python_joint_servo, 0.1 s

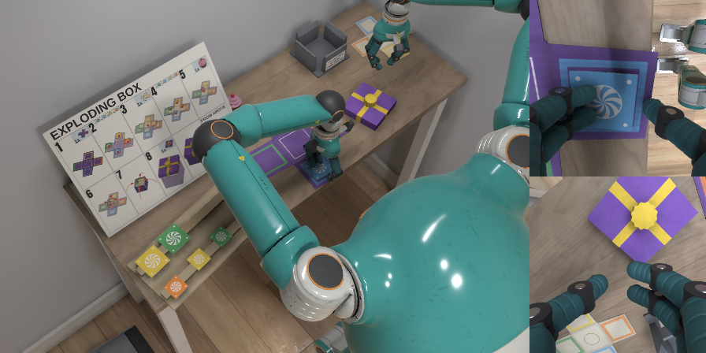R joints 139 82 -119 97 112 -74 -31, 522 -332 910, -1 0 -100, 43 90 -1, 16, tips 0 -17 145, 12 16 146, -12 16 146. L joints 121 31 -93 101 -83 72 -87, 399 -51 799, -5 1 -100, -100 1 5, 40, tips 0 30 145, 12 -26 145, -12 -27 145. Torso joints 388. Base. Camera -162 503 2021, 43 -29 -85, -56 -83 0
right.servo_j([2.426, 1.435, -2.070, 1.696, 1.961, -1.295, -0.536])
right.gripper.move(0.016)
right.move_thumb(0.000, -0.017, 0.145)
right.move_index(0.012, 0.016, 0.146)
right.move_middle(-0.012, 0.016, 0.146)
left.servo_j([2.110, 0.540, -1.627, 1.768, -1.442, 1.254, -1.513])
left.gripper.move(0.040)
left.move_thumb(0.000, 0.030, 0.145)
left.move_index(0.012, -0.026, 0.145)
left.move_middle(-0.012, -0.027, 0.145)
torso.move(0.388)
base.move(0.000, 0.000, 0.000)

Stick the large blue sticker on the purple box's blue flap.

right.servo_j([2.425, 1.434, -2.070, 1.692, 1.962, -1.295, -0.539])
right.move_thumb(0.000, -0.018, 0.146)
right.move_index(0.012, 0.016, 0.147)
right.move_middle(-0.012, 0.015, 0.147)
left.servo_j([2.103, 0.537, -1.631, 1.766, -1.442, 1.253, -1.514])
left.gripper.move(0.048)
left.move_thumb(0.000, 0.029, 0.145)
left.move_index(0.012, -0.035, 0.147)
left.move_middle(-0.012, -0.036, 0.147)
